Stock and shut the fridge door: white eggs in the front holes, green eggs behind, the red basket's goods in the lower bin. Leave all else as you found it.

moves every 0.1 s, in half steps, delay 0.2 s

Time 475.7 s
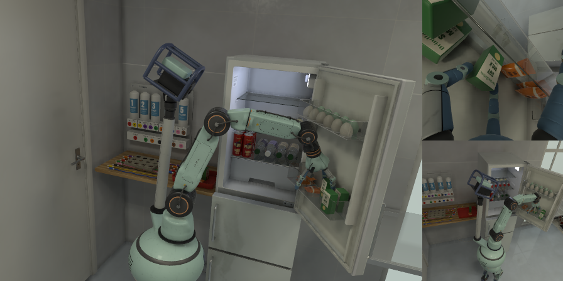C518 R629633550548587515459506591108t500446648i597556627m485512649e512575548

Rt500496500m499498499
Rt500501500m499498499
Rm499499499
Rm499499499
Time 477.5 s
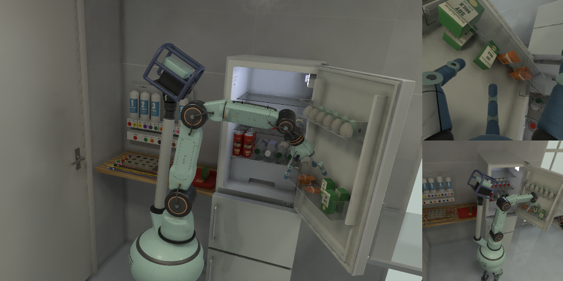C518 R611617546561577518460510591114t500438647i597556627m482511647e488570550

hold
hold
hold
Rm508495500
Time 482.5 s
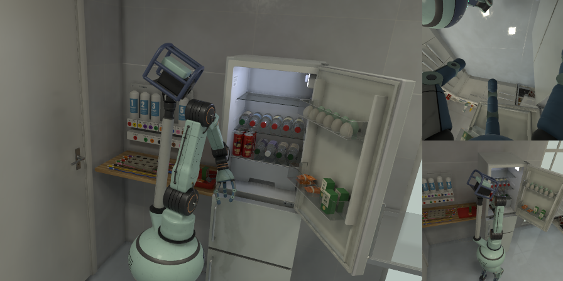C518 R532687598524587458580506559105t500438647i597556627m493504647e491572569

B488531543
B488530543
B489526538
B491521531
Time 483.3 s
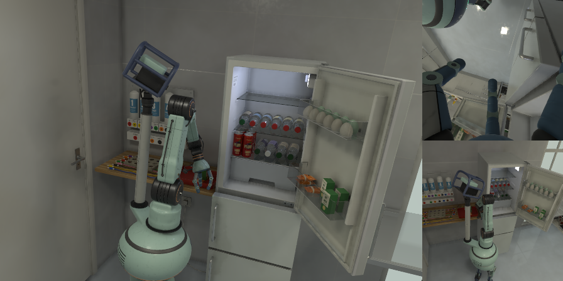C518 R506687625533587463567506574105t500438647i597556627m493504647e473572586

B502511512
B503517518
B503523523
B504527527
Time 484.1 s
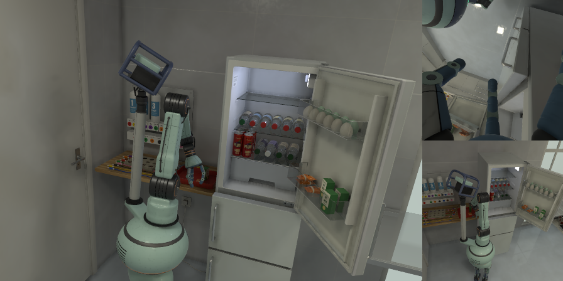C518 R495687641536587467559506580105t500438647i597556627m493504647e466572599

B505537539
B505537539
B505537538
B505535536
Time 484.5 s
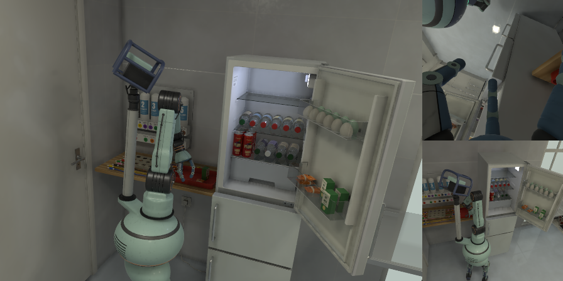C518 R478687660540587472548506587105t500438647i597556627m493504647e453572617

B504532534
B504528531
B503524527
B503520522
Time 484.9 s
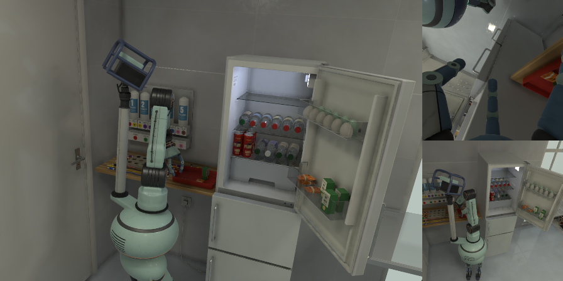C518 R463687674543587476540506592105t500438647i597556627m493504647e445572626

B502516516
B502510510
B501505505
hold
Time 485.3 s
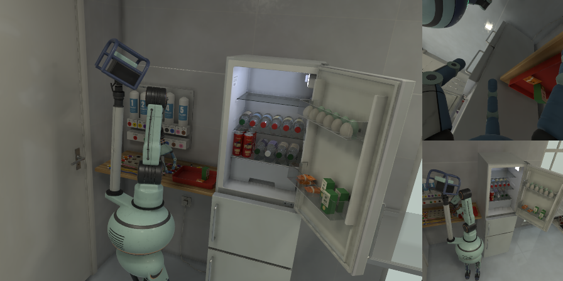C518 R452687682544587479533506594105t500438647i597556627m493504647e436572634

hold
hold
hold
R516500525500502500500
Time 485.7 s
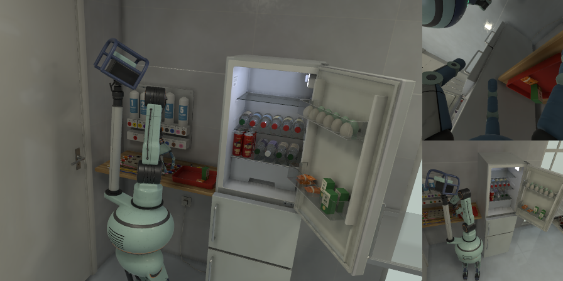C518 R451687682544587479532506594105t500438647i597556627m493504647e436572634

R536500551500504500500
R550502572500506500500
R557500585500506500500
R560500591500506500500
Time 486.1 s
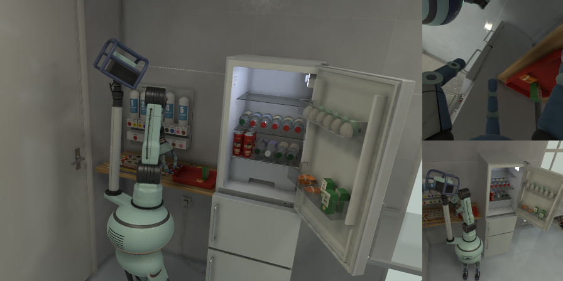C518 R456687690544587478534506594105t500438647i597556627m493504647e437574641

R562500592501506498500
R562500592501508498500
R562500592501508498500
R562500592501506498500
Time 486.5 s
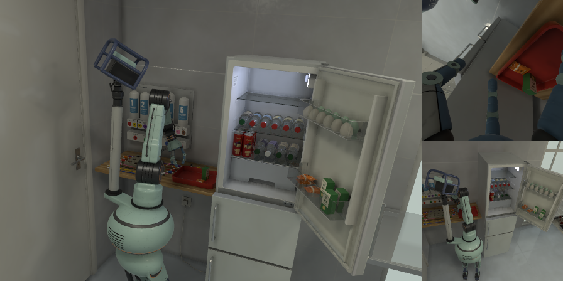C518 R467686707542587476539507592105t500438647i597556627m493504647e440579653

R562500592503506499500
R562500592503506499500
R560500591500506500500
R559502588500506500500
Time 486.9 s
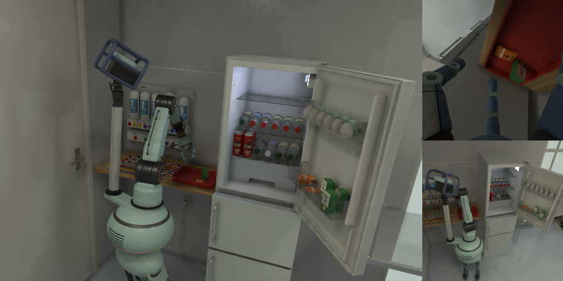C518 R480686727541587474544507590105t500438647i597556627m493504647e446589668

R556502582501506498500
R546500567
R532500551503502499500
R515500526
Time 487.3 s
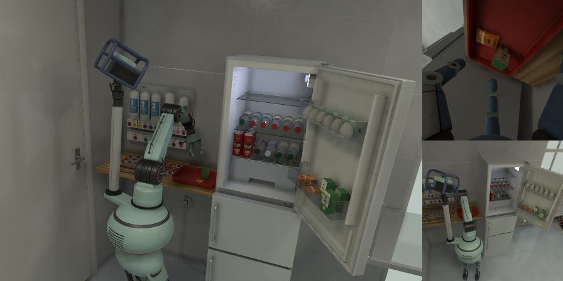C518 R493686745539587471549507587105t500438647i597556627m493504647e452604683

R504500509501500498500
hold
hold
R516518491
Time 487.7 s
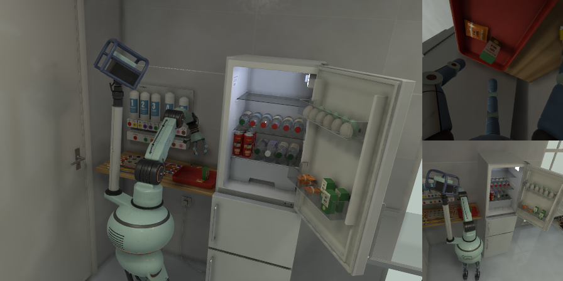C518 R498686752539588471550506587105t500438647i597556627m493504647e455612688

R532538483
R541552479
R540554481
R528556486
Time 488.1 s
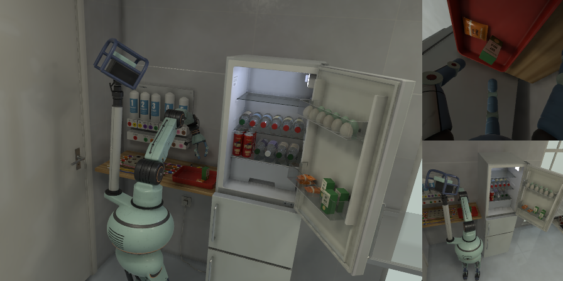C518 R501690751539587471550506587105t500438647i597556627m493504647e456612688

R515556492
R504550497
R500542500
R500532500
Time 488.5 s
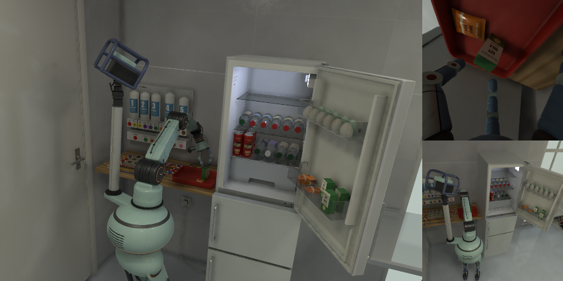C518 R507702748539587471550506587105t500438647i597556627m493504647e460615689

R500524500
R497516496
R497510494
R498506495
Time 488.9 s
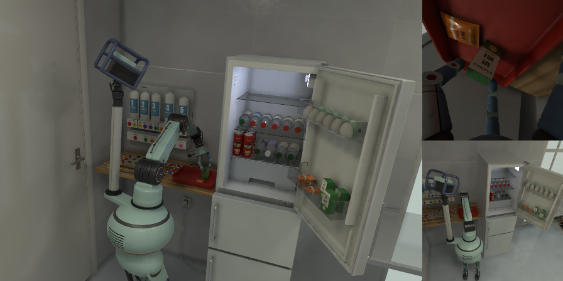C518 R507710748539587471550506587105t500438647i597556627m493504647e460618690

R499502497
hold
Rm499499500
Rt500508500
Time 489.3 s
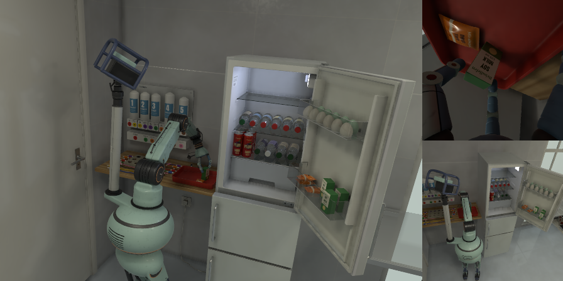C518 R507711746539587471550506587105t500438647i597556627m493504647e460618690

Rt500514501
Rt500514501
Rt500514500m501499499
Rt500514499
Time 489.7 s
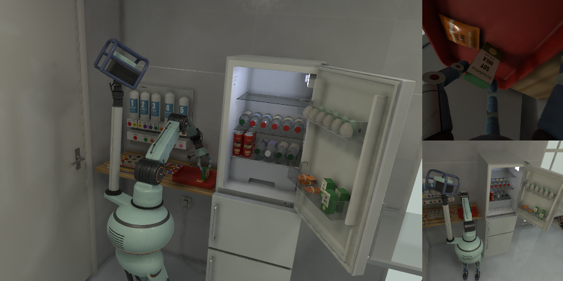C518 R507711746539587471550506587100t500447648i597556627m492504647e460618690

Rt500514499m502496498
Rt500515499m503492497
Rt500515498m505488496
hold
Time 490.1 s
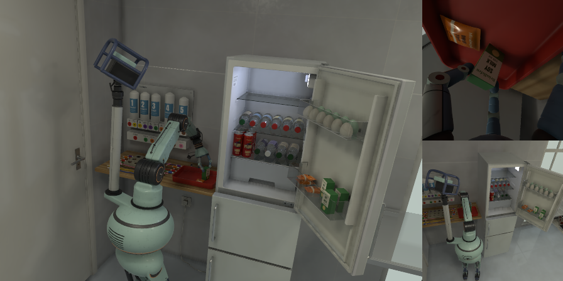C518 R507711746539587471550506587097t500455648i597556627m492509648e460618690

Rt500512498m505488495
hold
hold
R500484500
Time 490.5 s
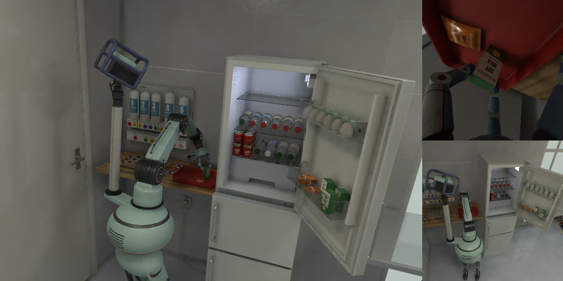C518 R507711746539587471550506587096t500456648i597556627m492509648e460618690

R500462500
R500438500
R498422499
R499408497500496500500
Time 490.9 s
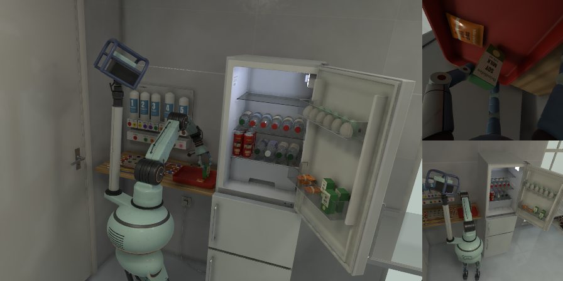C518 R507706747539587472550506587096t500456648i597556627m492510648e460616689

R497402489500492500500
R494400477501482498500
R491406466499472497500
R488418459499466497500
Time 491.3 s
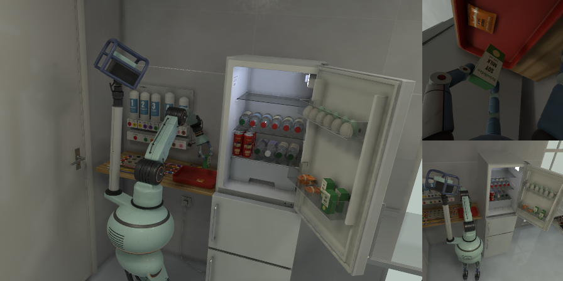C518 R506686745541588474545505589096t500456648i597556627m492510648e458607683

R489428458499464497500
R490436456499464497500
R490436456499462497500
R490436456499462497500
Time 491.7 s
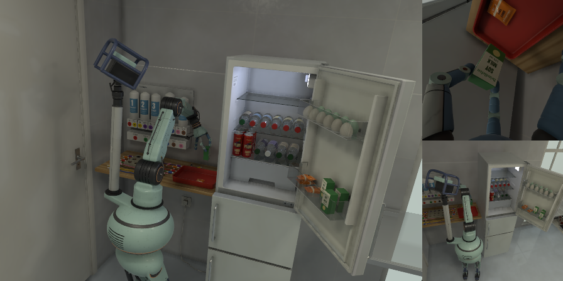C518 R504669737548587486521504598096t500456648i597556627m492510648e453590668

R490438456499464497500
R490438456501464498500
R490436456501464498500
R491436454499464497500
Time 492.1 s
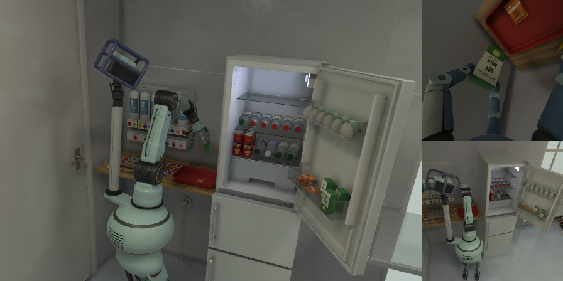C518 R502656728552585501493504600096t500456648i597556627m492510648e448578650

R490438456499464497500
R490438456499462497500
R491438454499462497500
R491436454501464498500
